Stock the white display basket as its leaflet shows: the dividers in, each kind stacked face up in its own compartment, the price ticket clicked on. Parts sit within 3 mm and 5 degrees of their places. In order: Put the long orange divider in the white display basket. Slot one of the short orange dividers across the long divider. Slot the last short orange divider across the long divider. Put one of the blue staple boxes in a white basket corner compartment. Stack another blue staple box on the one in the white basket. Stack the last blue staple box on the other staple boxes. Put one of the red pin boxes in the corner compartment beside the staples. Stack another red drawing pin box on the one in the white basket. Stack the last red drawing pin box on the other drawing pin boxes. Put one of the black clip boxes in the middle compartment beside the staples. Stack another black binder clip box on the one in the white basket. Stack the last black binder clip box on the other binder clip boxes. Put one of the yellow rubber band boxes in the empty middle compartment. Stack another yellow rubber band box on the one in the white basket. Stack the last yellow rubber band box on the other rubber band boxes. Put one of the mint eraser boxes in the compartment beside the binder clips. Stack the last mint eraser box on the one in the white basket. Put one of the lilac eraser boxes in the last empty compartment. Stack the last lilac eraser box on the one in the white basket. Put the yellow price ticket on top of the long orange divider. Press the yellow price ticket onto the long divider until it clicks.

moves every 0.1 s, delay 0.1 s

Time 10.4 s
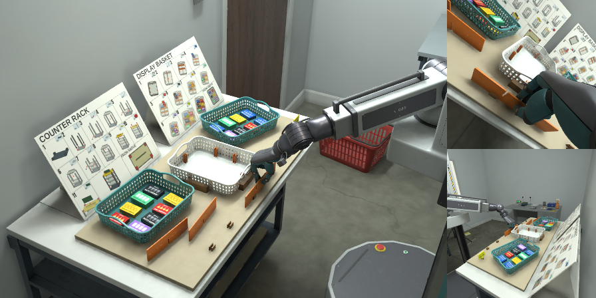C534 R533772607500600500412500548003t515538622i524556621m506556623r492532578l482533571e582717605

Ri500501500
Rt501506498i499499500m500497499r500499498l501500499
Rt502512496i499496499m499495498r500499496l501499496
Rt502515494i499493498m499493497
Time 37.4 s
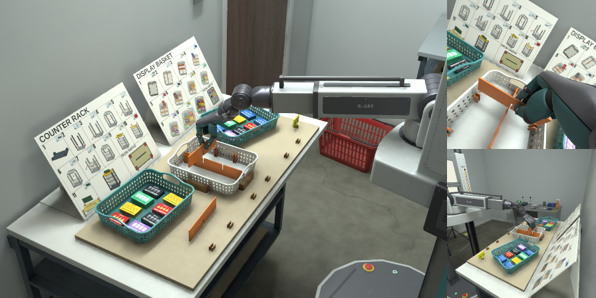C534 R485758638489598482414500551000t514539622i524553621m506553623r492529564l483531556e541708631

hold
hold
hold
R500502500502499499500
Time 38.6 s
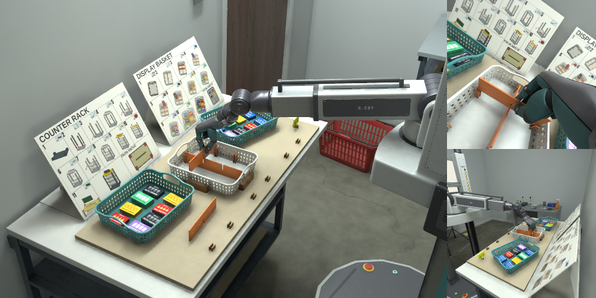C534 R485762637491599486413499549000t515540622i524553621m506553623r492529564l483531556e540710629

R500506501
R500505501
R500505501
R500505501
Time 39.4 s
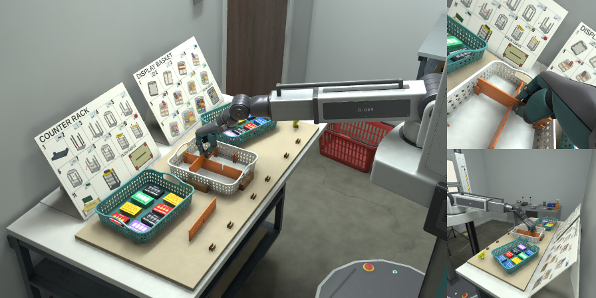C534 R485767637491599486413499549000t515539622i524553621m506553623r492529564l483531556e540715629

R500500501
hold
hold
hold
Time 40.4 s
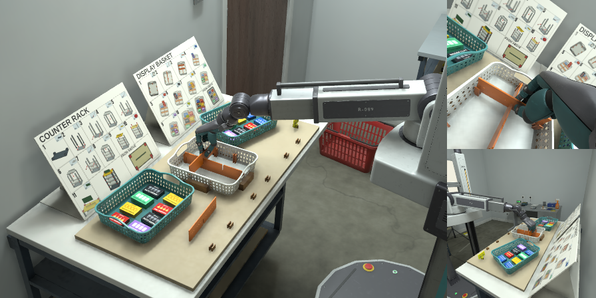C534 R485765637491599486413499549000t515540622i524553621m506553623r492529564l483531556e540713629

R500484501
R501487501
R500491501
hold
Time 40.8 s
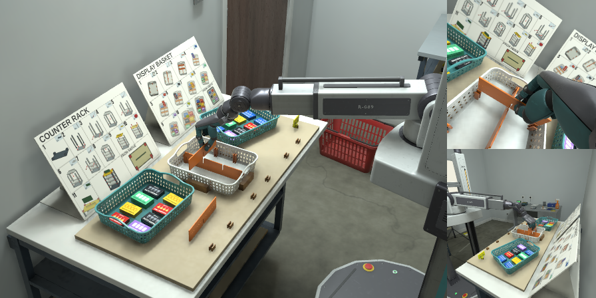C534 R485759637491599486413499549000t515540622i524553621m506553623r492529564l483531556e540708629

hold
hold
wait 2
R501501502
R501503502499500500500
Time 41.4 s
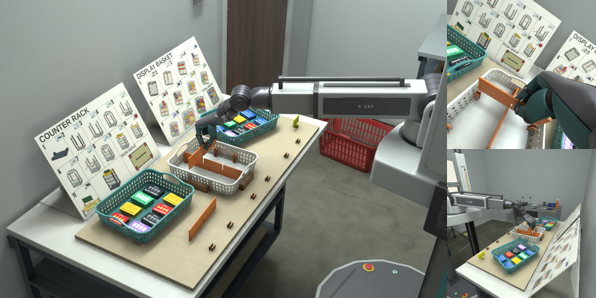C534 R485758637491599486413499549000t515540622i524553621m506553623r492529564l483531556e540707629

R500505502
R500505502
R500505501
R500506501
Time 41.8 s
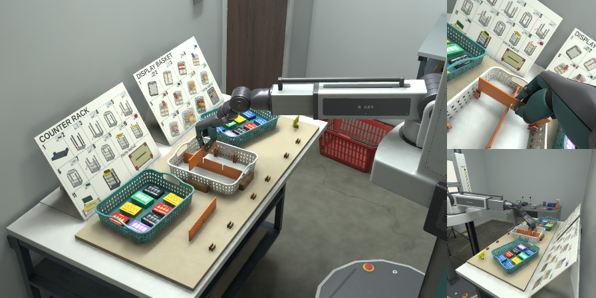C534 R485760637491599485413500549000t515540622i524553621m506553623r492529564l483531556e540709629

R500506501
R501505501
R501505501
R500506501
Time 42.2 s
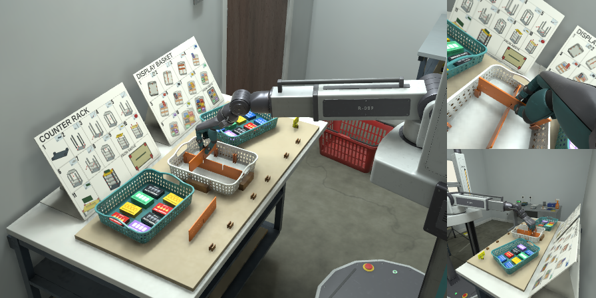C534 R485763637491599485413500549000t515540622i524553621m506553623r492529564l483531556e540711629

R500506502
R500505501
R500505501
R500505501
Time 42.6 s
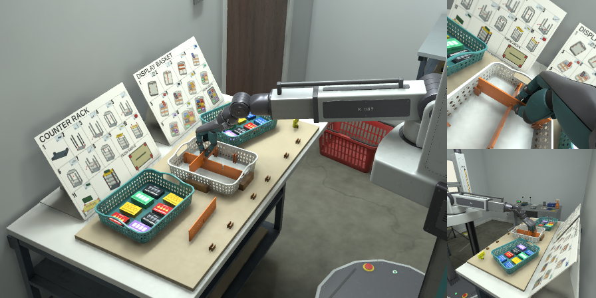C534 R485765637491599485413500549000t515540622i524553621m506553623r492529564l483531556e540713629

R500505501
R500506501
R500500501
hold
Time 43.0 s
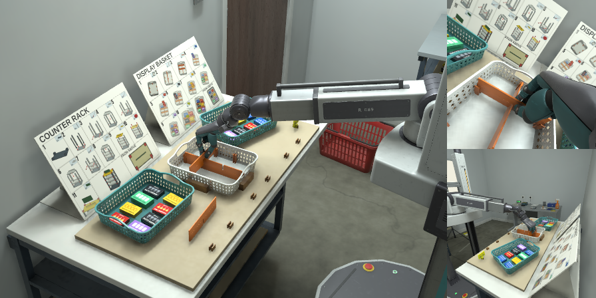C534 R485767637491599485413499549000t515539622i524553621m506553623r492529564l483531556e540715629

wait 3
Rt502515493
hold
R500497501
R500492502
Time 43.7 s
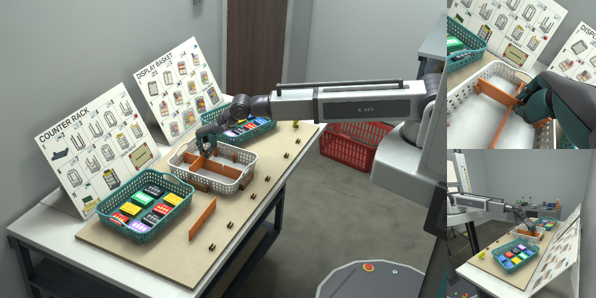C534 R485767637491599485413500549000t515540622i524553621m506553623r492529564l483531556e540714629

R500487502
R500484501
R500485501
R500488501
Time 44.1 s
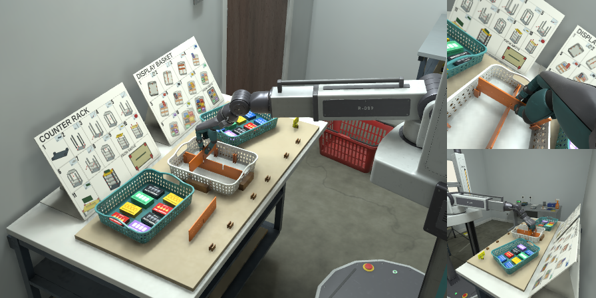C534 R485762637491599485413500549000t515540622i524553621m506553623r492529564l483531556e540710629

R500492501
R500496501
hold
hold
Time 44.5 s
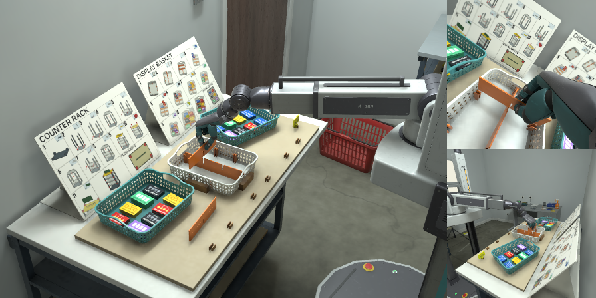C534 R485758637491599485413500549000t515540622i524553621m506553623r492529564l483531556e540707629

hold
R500500501500499500500
R500502501500499501500
R501505501
R501506501
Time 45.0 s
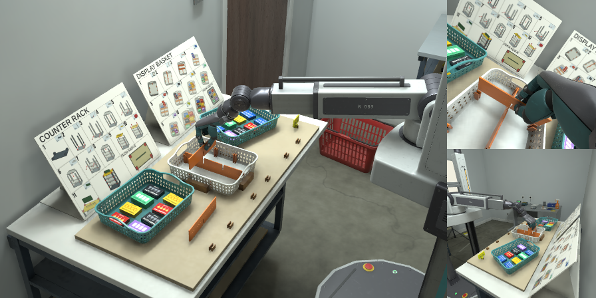C534 R485759637491599486412499548000t515540622i524553621m506553623r492529564l483531556e540708629

R500505501
R500505501
R500506501
R500506502
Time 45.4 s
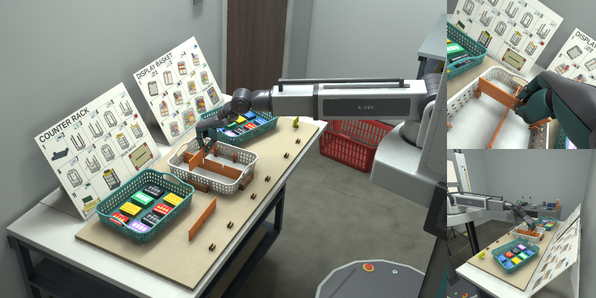C534 R485762637491598485412499548000t515540622i524553621m506553623r492529564l483531556e540710629

R500505502
R500505501
R500505501
R500505501
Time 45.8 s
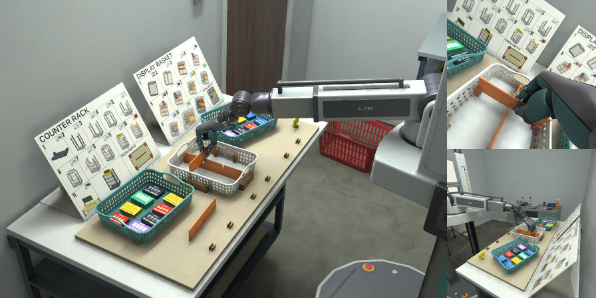C534 R485764637491598485412499548000t515540622i524553621m506553623r492529564l483531556e540712630

R500506501
R500506501
R500505501
R501505501
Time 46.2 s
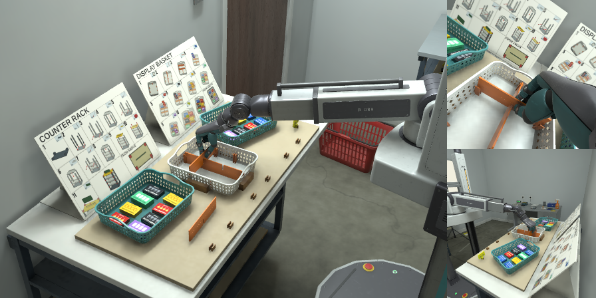C534 R485767637491598485412499548000t515540622i524553621m506553623r492529564l483531556e540714629

R501506501
R500500501
hold
hold
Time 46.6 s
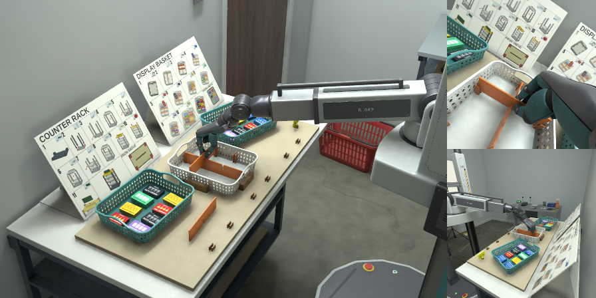C534 R485767637490598485412499548000t515540622i524553621m506553623r492529564l483531556e540715629

hold
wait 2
Rt501509496i499498499m500496498
Rt500502500i500499500m500499500r500500499
Rt500499500i500501500m500501500r500499500
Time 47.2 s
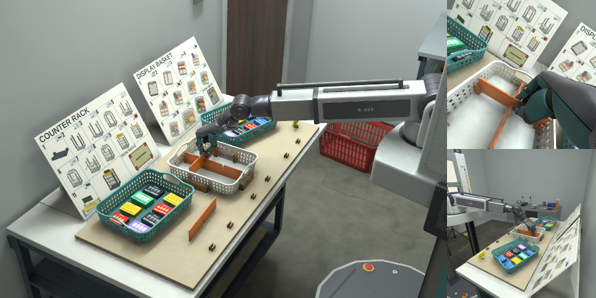C534 R485767637491598485412499548000t515539622i524553621m506553623r492529564l483531556e540715629

Rr499500500
Rt500500499i500502500m500501499r500501500
Rt500500499m500501500r500501500
Rt500497499i500505501m500504500
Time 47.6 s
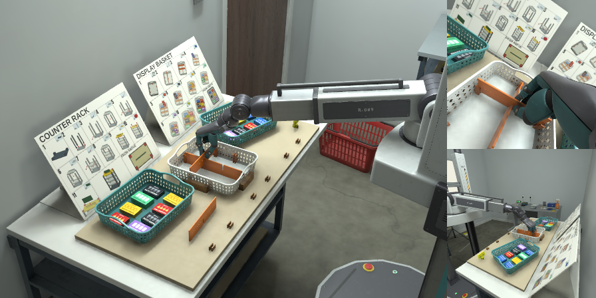C534 R485767637491598485412499548002t515537622i524554621m506554623r492529565l483531556e540715629

Rt500493500i501510502m500507500r500500504l500501504
Rt500494500i501511502m500507500r500501507l500500505
Rt500498501i500511502r500501505l500501509
R500501501500499500500r499502508l500501509
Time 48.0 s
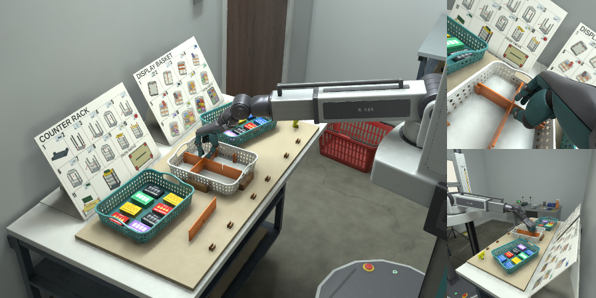C534 R485767637490598485412499548014t515531622i524560622m506561623r492530570l483531560e540715629

Rt500502500i499507501r499501507l500501508
R499502502500500500500
hold
Ri501503500l500501502
Ri501502500
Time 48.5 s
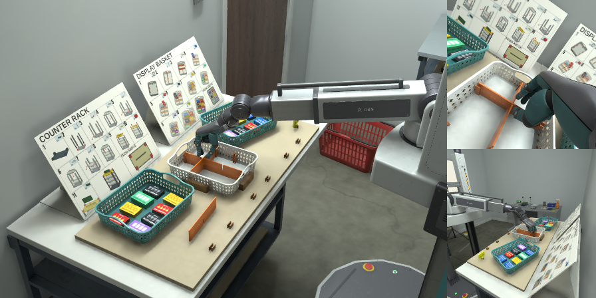C534 R485766637490598486412498547015t515533622i523565623m506562623r491531578l482532569e540715630

hold
R500499501i501501500
R500493501i501500500
R500484500i500498500
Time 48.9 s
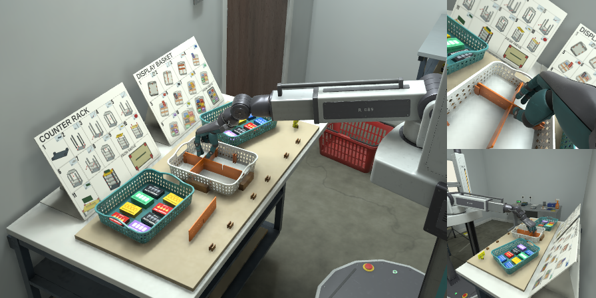C534 R485766637490598486412498547016t515533622i524566623m506562623r491531578l482532570e540714630

R501474497i500497500
R501470489501500499500i500497500
R502478474i500498500
R502487460502499498500
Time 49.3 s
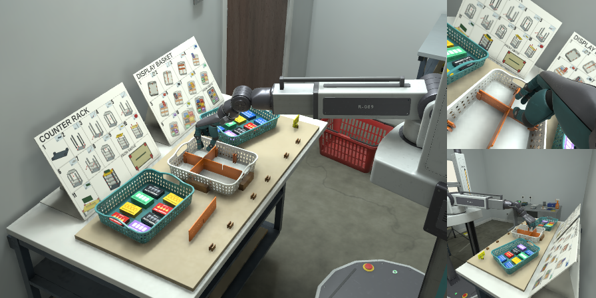C534 R485758636491599486412498548015t515533622i524564623m506562623r491531578l482532570e541706627

R502495451503498498500
R503500447503498498500
R504501446503499498500
R503501447503499498500
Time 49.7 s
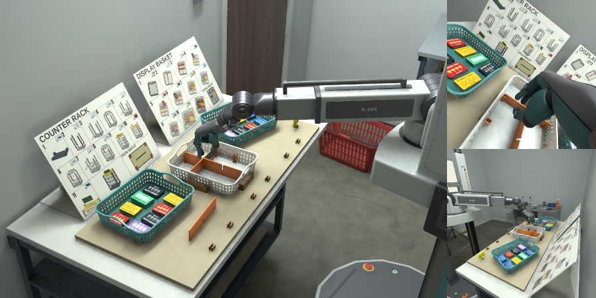C534 R486754614494599490411499546014t515533622i524562623m506562623r491531578l482532570e541703609

R503501447503499498500
R503502447503499498500
R503502447503498498500
R503503450503498498500
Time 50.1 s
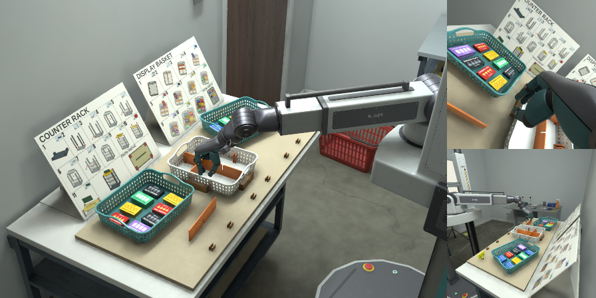C534 R488754591497600496411499545014t515533622i524562623m506562623r491531578l482532570e541703588

R502505458502499498500
R502505468501499498500
R501504480
R501502490500500499500
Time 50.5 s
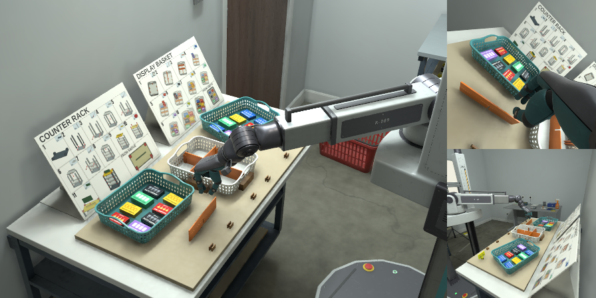C534 R489756573499600500410499543014t515533622i524562623m506562623r491531578l482532570e540704570

R500501496
R500500500500500500500
hold
hold
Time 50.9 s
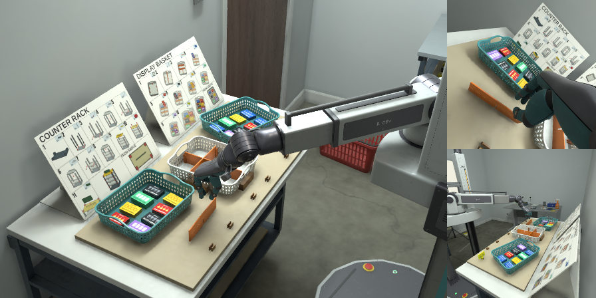C534 R489757568500600500410500543014t515533622i524562623m506562623r491531578l482532570e540705567

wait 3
R499499502
hold
hold
R500500502
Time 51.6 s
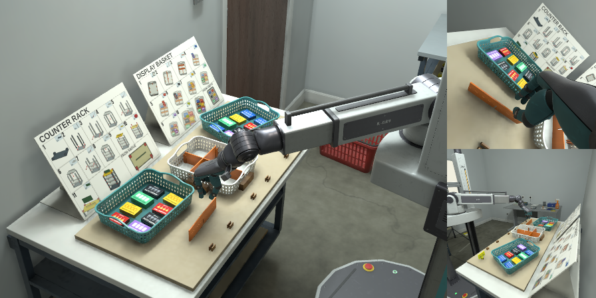C534 R489757569500600500410500543014t515533622i524562623m506562623r491531578l482532570e539705568

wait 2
R500503501
R500508500
R499516499
R499524499
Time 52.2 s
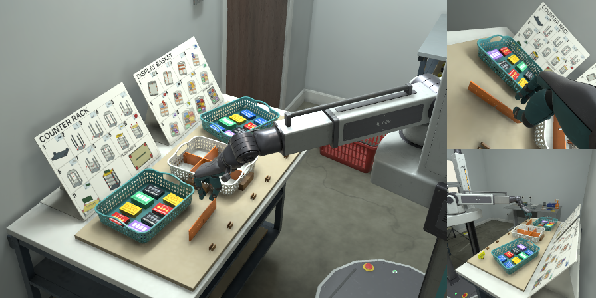C534 R489758569500600500410500543014t515533622i524562623m506562623r491531578l482532570e540706568

R499526500500501500500
R499525501
R500519501
R500512501
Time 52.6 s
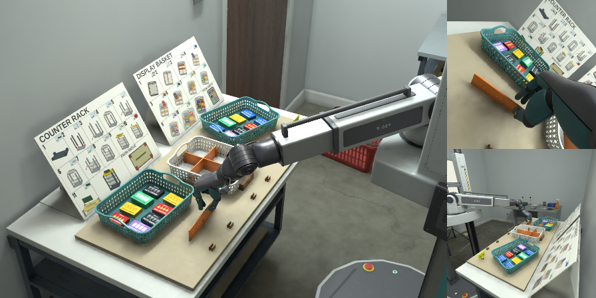C534 R488769568500600500410500544014t515533622i524562623m506562623r491531578l482532570e539715567

R500505501
hold
hold
Ri500498500m500499500
Rt500504500i500495499m500496500
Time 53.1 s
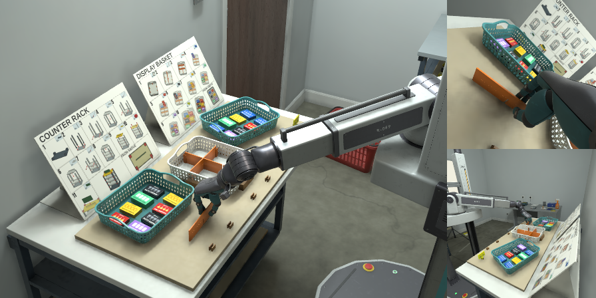C534 R488773568500600500410500544014t515533622i524562623m506562623r491531578l482532570e539718567

Ri500495499m500495500
Rt500504500i500495499m500495500
Rt500504500i500495499m500495500
Ri500495498m500495500
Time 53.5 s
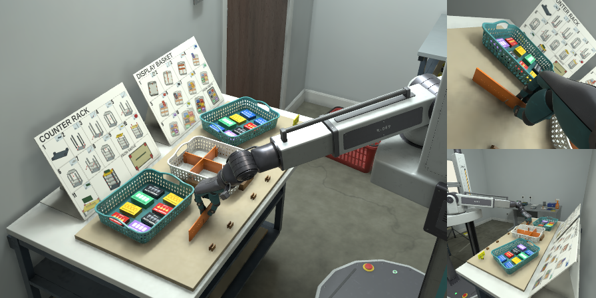C534 R488773568500600500410500544004t515537622i524556622m506557623r491531578l482532570e539718567

Rt500504500m500495500
Rt501502499i499499500m500499499
Rt501509496i499497499m500498498r500500497l501500499
Rt502514493i498494498m499495496r500499496l501499496
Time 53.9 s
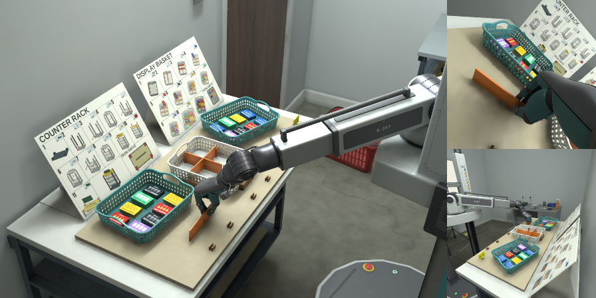C534 R488773568500600500410500544001t515538622i524554621m506554623r491531578l482532570e539718567

Rt502514494i498493498m499493497r500499496l502499496
Rm499493497r500499496l502499496
Rt502512495r500499496l502500496
Rm500494497r500499496l501499496
